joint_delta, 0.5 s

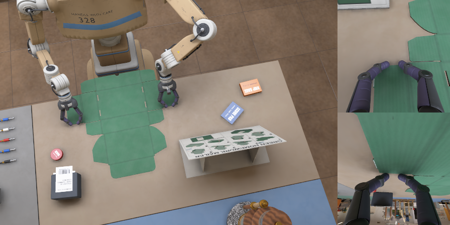R joints 5 15 -17 110 -12 -74 -57, 456 -243 16, 59 1 -81, -1 100 0, 19, tips 0 -18 146, 0 17 147. L joints 83 37 -121 110 -38 -51 -121, 451 250 16, 59 1 -81, 1 -100 0, 20, tips 0 19 146, 0 -18 147. Torso joints 482. Base. Camera 1009 121 1545, -32 7 -94, 19 98 1

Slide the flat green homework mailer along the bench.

R503499500493499501499501t500500500i500500500 L499498499494502505497501t500500500i500499500 B470497503
